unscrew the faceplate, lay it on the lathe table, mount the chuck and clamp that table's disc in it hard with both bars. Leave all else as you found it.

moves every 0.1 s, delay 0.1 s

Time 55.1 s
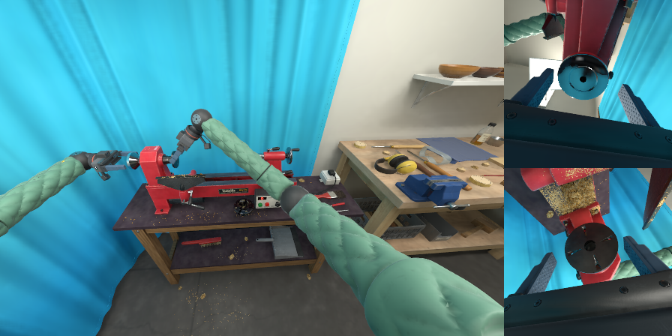C538 R411610408437576483506483402097e542620352 L366610405600500505495500600094e325600275 E495536

R494509494 L514498497
R497504496
L502498498
hold
R502498499500500500460 L501498498500500501460
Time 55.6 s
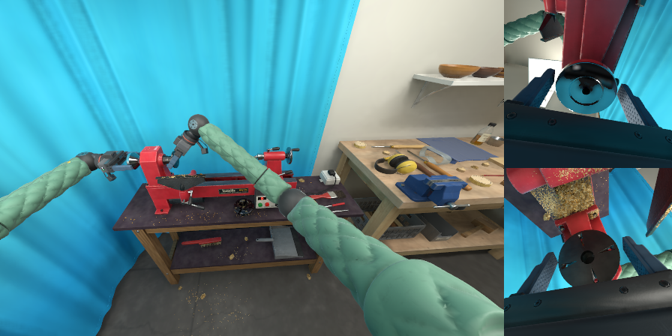C538 R409614406437576482507483402097e541621351 L370610404600499505495500600094e324600274 E495536

R502498499500500500460 L501498499500500501460
R501498499500500500460 L501498499500500500460
R501498498500500500490 L501498500500500500460
R501498498500500500490 L501498500500499500490
R501498498500500500490 L501498500500499500490
R501498498501500500500 L501498500500500500490
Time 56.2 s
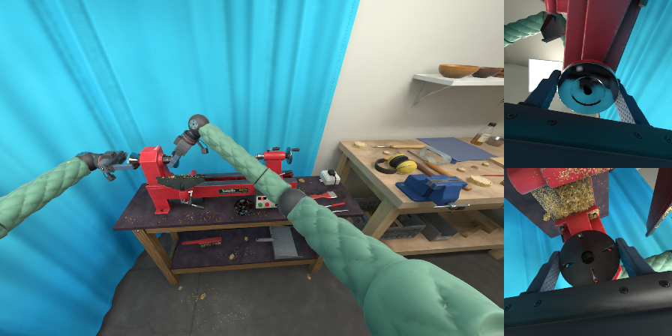C538 R409614406437576482507483402079e541621351 L370610404600500505495500600077e324600274 E495536

R501498499503500501500
R501498499507500501500
R501498500512500501500
R501498500517500501500
R501498500520500501500
R501498501521500501500
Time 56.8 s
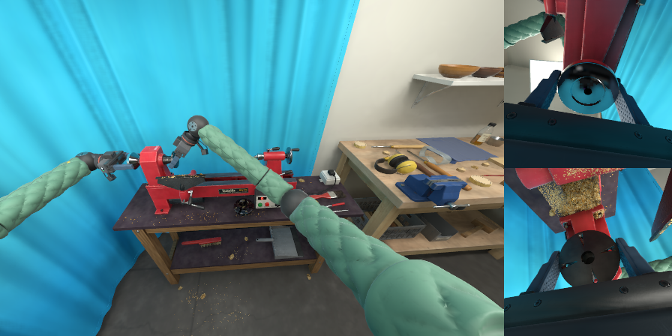C538 R409614407436577494507499400079e545622351 L370610404600500505495498600077e324600274 E495536

R501497501522500501500
R501497500521500502500
R501497500520500502500
R501497500520500501500
R501497500520500501500
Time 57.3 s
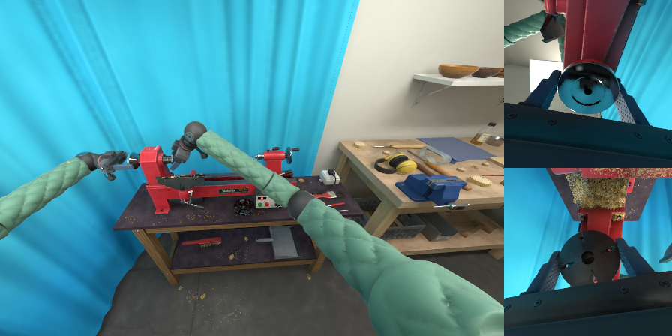C538 R408613409434572522506534406079e552625351 L370610404600500505495499600077e324600274 E495536

R501497499515500501500 L501498500488500500500
L501498500468500499500
R501498498502500500500 L501498500452500498500
L501498500447500498500
L501498500459500498500
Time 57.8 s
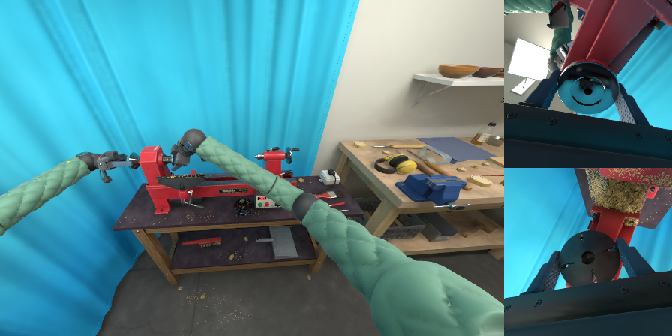C538 R409613409433567534506550414079e555626350 L370610404600500505495548587077e323595274 E495536

L501498500479499499500
hold
hold
L502498500500500501511
hold
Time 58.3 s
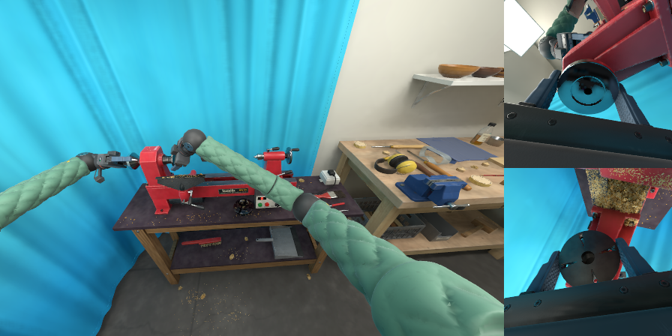C538 R409613409433567534506550414079e555626350 L370610404600499505497570571077e322594274 E495536

L501498500
hold
L498498498
L483498497
L469500495500500500460
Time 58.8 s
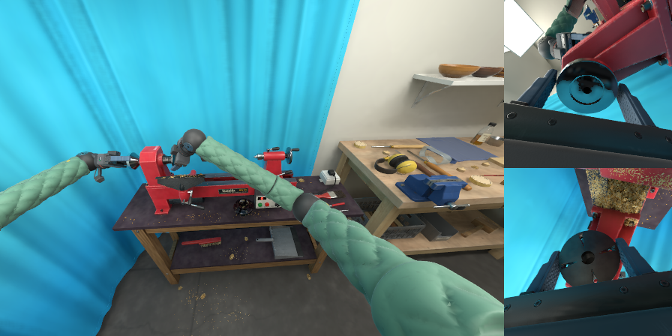C538 R409613409433567534506550414079e555626350 L369610404600500505496570571088e322593274 E495536

L476509486500500500460
L493519477500500500460
L502520476500500500460
L506515482500500500460
L512507490500500500460
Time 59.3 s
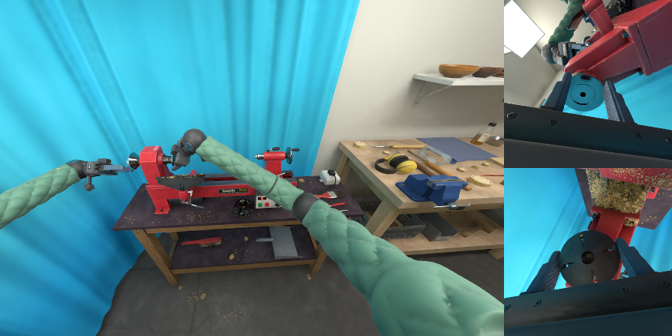C538 R409613409433567534506550414079e555626350 L361618396600500506496571571038e320594267 E495536

L516501497500500500473
L516497501
L513494500
L508480494
R501498497 L504465490
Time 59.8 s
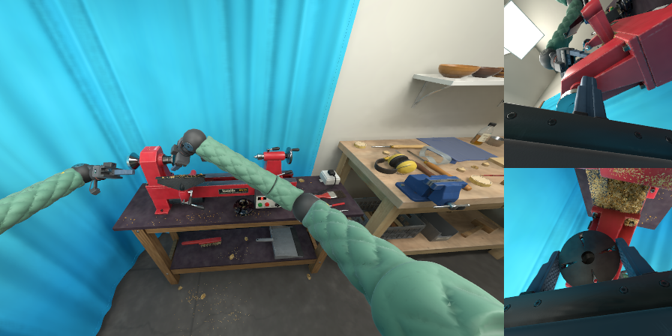C538 R409613409433567534506550414079e555626350 L368618394600500506496571571000e319594265 E495536

R501498497 L501454498
R501498497 L500450515
R501498497 L499459534
L499479540
L499499541
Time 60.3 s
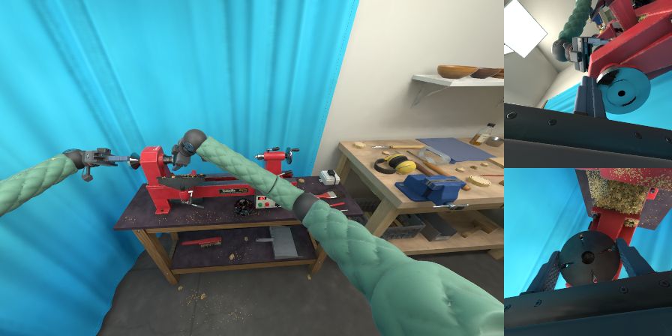C537 R409613410434567534506550414079e555626351 L367599400600500504497571571000e320590273 E495536

L500516540
R502498498 L501531531
L502538519e522515532
L502539500
R502498498 L503539482
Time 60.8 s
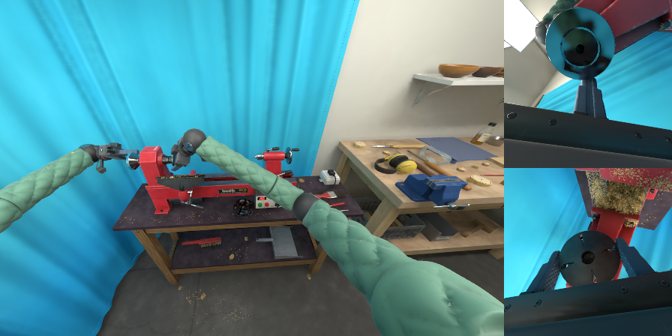C538 R409613409434567534506550413079e555626350 L366609416600499506497571571000e329595286 E495536

L504530467
L504518459
L503499457
R502498498 L503481457
L503464465
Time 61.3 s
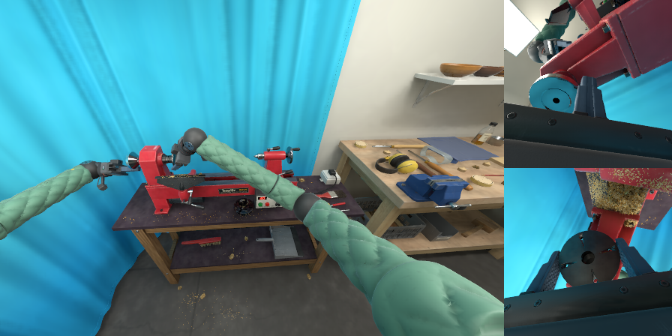C538 R410612408434567534506550413079e557626349 L368621399600501507495571570000e321595267 E495536

L502455478
R502498498 L500454498
L499454517
L498464534
L498478540
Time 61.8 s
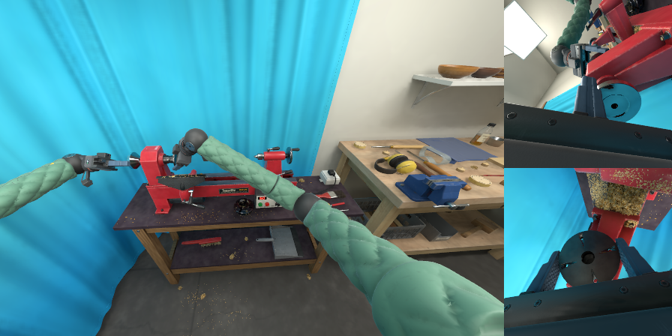C537 R410613410434567534506550414079e556626351 L368601396600501505496571571000e319589269 E495536

R502498498 L499499541
L499516541
L500531532
R502498498 L501537519
L502540500
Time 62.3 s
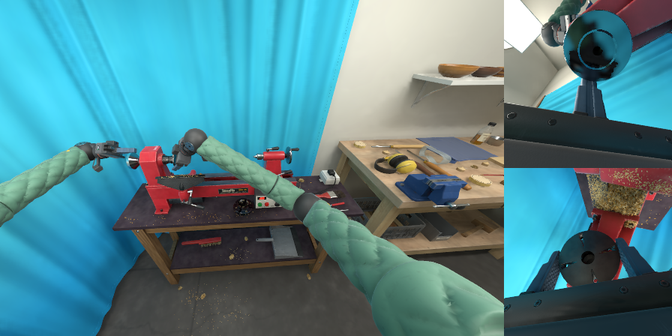C538 R410613409434567534506550413079e555626350 L366605415600499505497571571000e328594286 E495536

L503540483
R502498498 L504530467
L504518459
L503500457
L503480458
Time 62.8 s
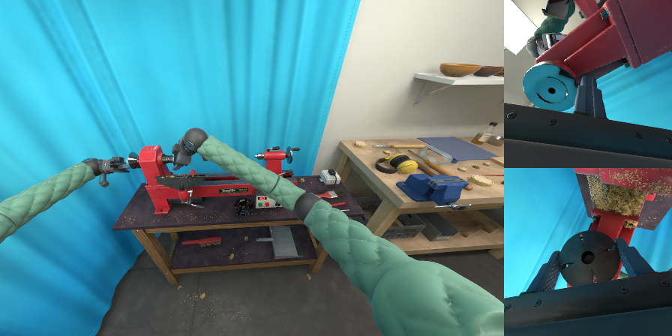C538 R411612408434567534506550413079e557626349 L368622403600500507495571570000e323597271 E495536

R502498498 L503464466
L501456479
L500454498
L499456514
L499472518
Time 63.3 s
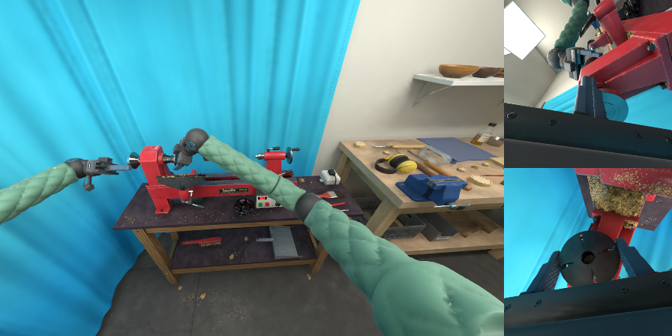C538 R411613410434567534506550414079e557626351 L369606393600501505496571570000e318590265 E495536

hold
R501498497 L500498502
hold
L500498504
L500491517
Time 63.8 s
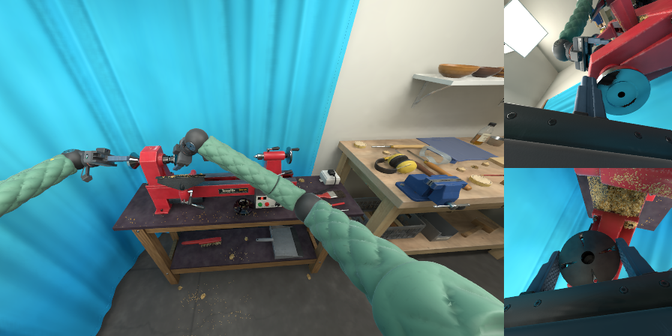C538 R411613409434567534506550414079e557626351 L368601395600500505497571571000e318590266 E495536

R502498498 L499487533e518503540
L499498542
L499516542
L500531532
R502498498 L501538520
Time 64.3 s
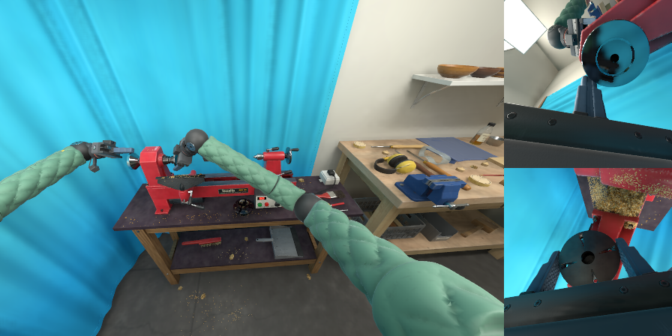C538 R410613410434567534506550413079e556626351 L366601412600499505497571571000e326593285 E495536

L502541501
L503539483
L504530467
R501498498 L503518460
R502498498 L503500457
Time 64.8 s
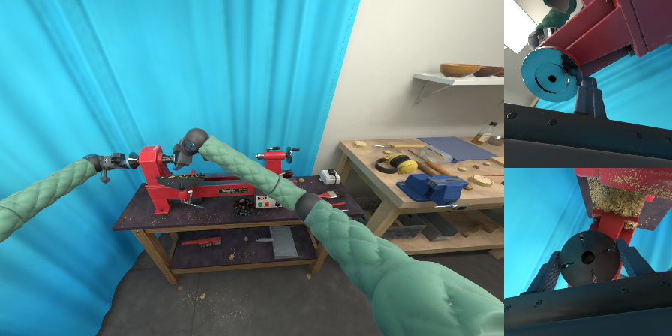C538 R412613408434567534506550413079e558626349 L367621408600500507495571570000e325598276 E495536

L503481458
L503464466
L501456478
R502499498 L500454499
L499455517
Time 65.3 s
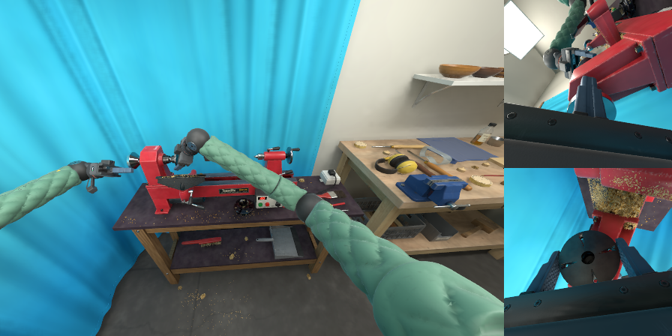C538 R412613409434567534506550414079e558626350 L369611391600501505496571570000e317590262 E495536

L498465534
L498478540
R502499498 L499498543
L499516542
L500532533
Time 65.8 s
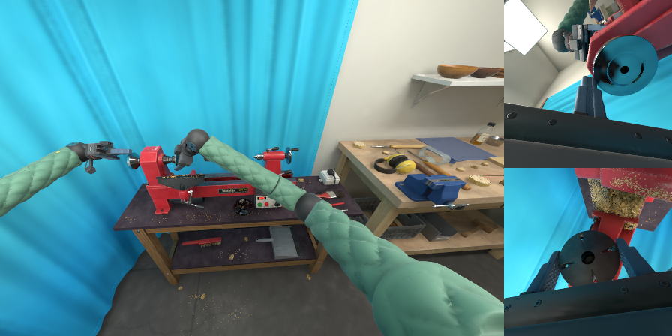C538 R411613410434567534506550414079e557627351 L366598409600499505497570571000e324592282 E495536

R502499498 L501539520
L502541501
L503540483
L504530467
R501499498 L503517460
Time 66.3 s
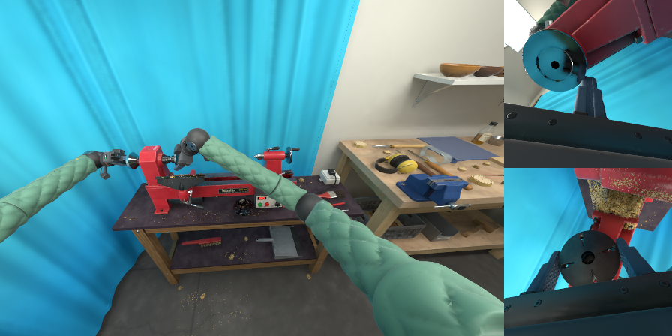C538 R412613408434567534506550413079e558626349 L367618411600499506496571570000e327599280 E495536

R502499498 L504499457
L503480459
L503465467
R502499498 L501457479
L500454498
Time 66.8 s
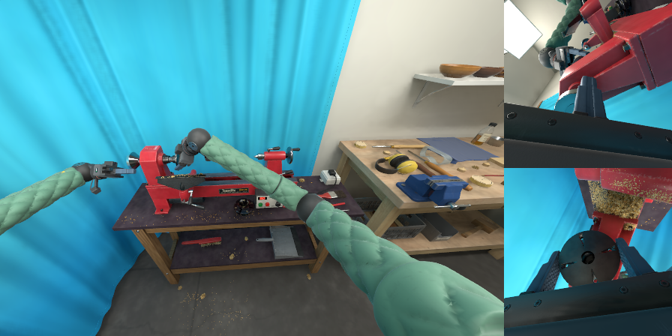C538 R413613409434567534506550414079e559627350 L369615392600501506495571570000e318593262 E495536

L499455517
L498465534
R502499498 L498479540
L499498542
L499516542
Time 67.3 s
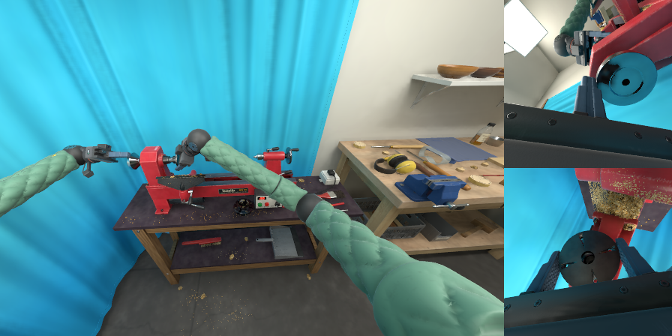C537 R412613410434567534506550414079e558627351 L367597404600500505497571571000e322592277 E495536

R502499498 L500531533
L501538519e522514531
L502540500
R502499498 L503540483
L504530467
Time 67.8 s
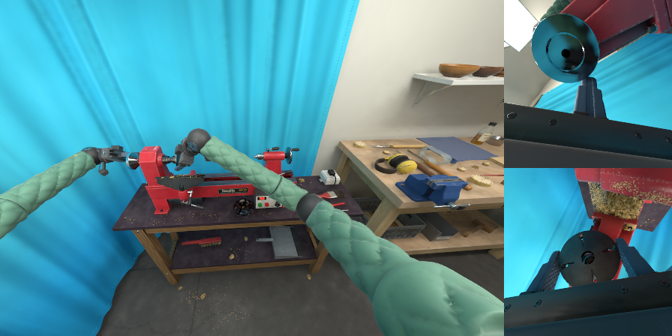C538 R413613408433567534506550413079e559627349 L366614414600499507496571570000e328598283 E495536

L503516461
L503498458
L503483459
R503498498 L502483473
R504499498 L501493487
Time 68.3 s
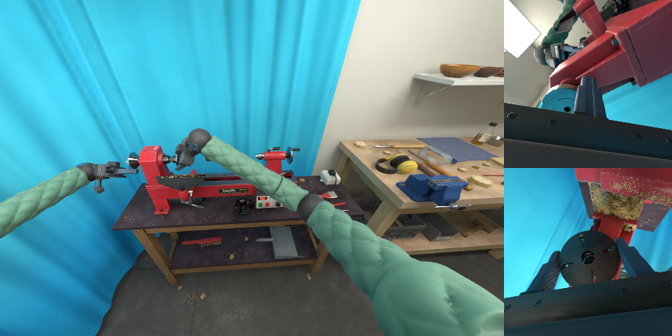C538 R414613409434566534505550414079e560627350 L369619395600501506495571570000e320595265 E495536

R504499499 L501502497
hold
R501498500
hold
R502496498
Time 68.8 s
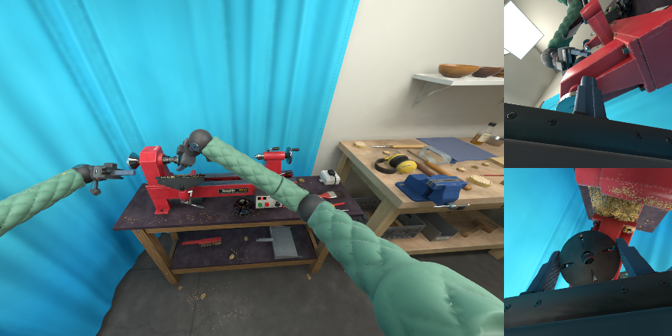C538 R414614409434567534506550414079e560627350 L368620394600500506496571571000e320596265 E495536

hold
hold
hold
R502497499
hold
L502497499
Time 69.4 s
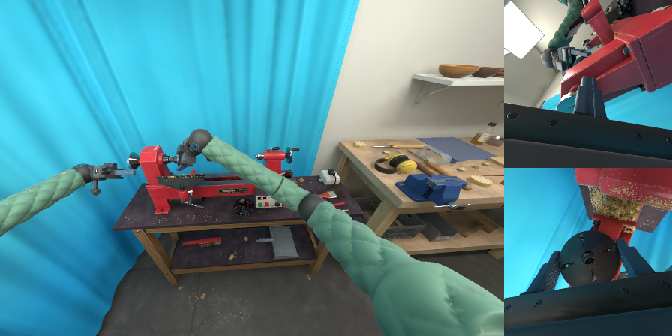C538 R415613409434567534506550414079e560627350 L368620394600500506496571571000e320596266 E495536

hold
hold
hold
R510490497502498499500
R517483494505495496500
R520477486510491490500
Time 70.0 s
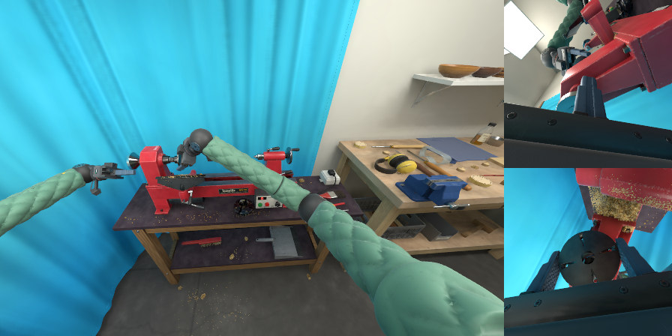C538 R417611409434567534508552415079e564625351 L368619394600500506496571571000e320596266 E495536

R519473478515486485500
R510475472517483483500
R502480470519482481500
R497484469519482481500
R496485470519482481500
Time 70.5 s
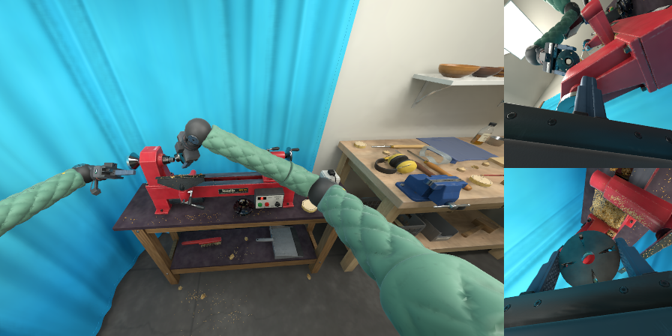C538 R422601396445574539547566441079e568606360 L368619394600500506496571571000e319596266 E495536

R496488470518483481500
R495491469519482481500
R493498469518482481500
R490504469518483481500
R487510469519483481500
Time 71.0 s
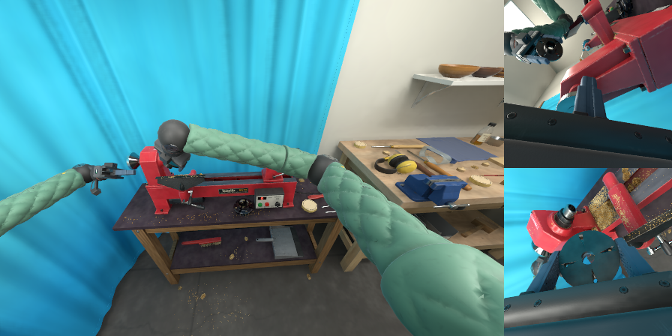C538 R419598380457576549582555486079e562587366 L368619395600500506496571571000e320596266 E495536

R485515468519482481500
R484522469518483482500
R483529469517483482500
R484538474516486484500
R485548478514488486500
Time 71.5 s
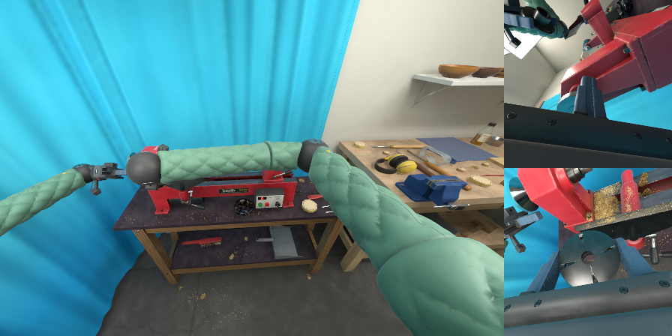C538 R410611364465570562593522528079e548577367 L368619395600500506496571571000e320596266 E495536

R489555488510492490500
R493558496506496493500
R496559501503499496500
R497560503502501498500
R497559504501501499500
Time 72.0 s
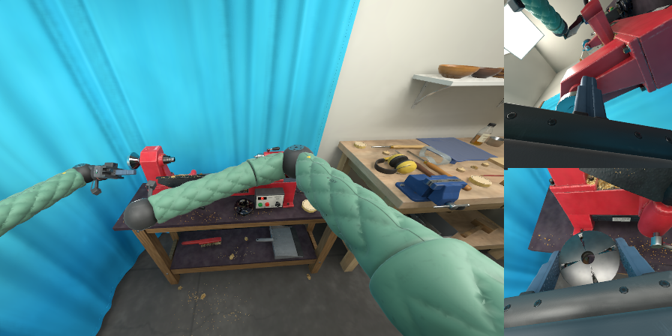C538 R405643361469565569592503539079e539588363 L369619395600500506496571571000e320596266 E495536

R497557506501501499500
R497550513501501499500
R496539521501501499500
R497527529
R497515532
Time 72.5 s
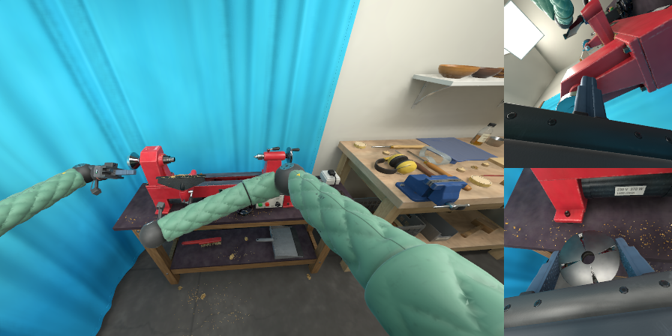C538 R402671369472564571593500537079e536600359 L369619395600500506496571571000e320596266 E495536

R498508533
R498506530
R499505520
R500505510
R500504503
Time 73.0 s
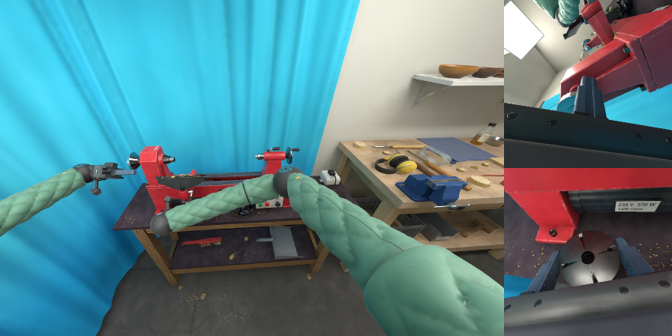C538 R400677384471564571593500537079e535601359 L369619395600500506496571571000e320596266 E495536

R500502501
hold
hold
hold
R501501500500500500515
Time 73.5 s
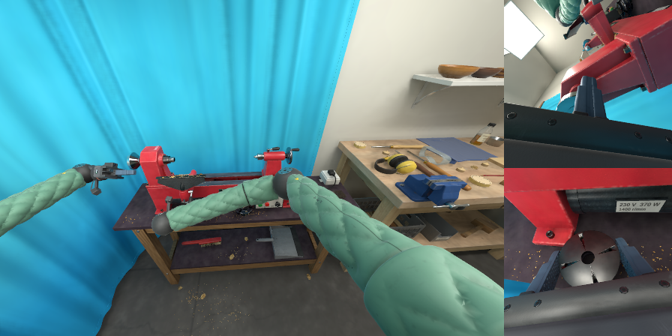C538 R400678385471564571593500537079e535602359 L368619395600500506496571571000e320596266 E495536

hold
hold
hold
hold
hold
R503496494
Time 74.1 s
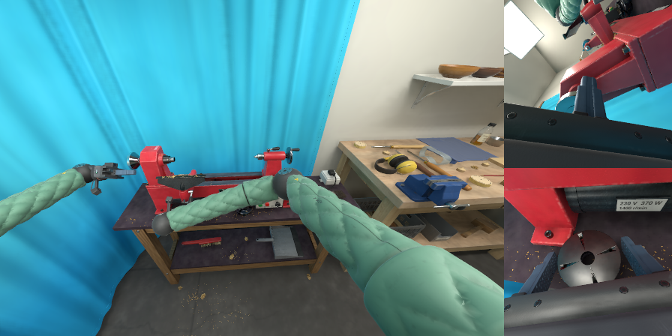C538 R400679385471564571593500537094e535602358 L369619395600500506496571571000e320596266 E495536

R505495486
R507494476
R510493467e499500500
R517492461500502500503e502502500
R526492457500505500500
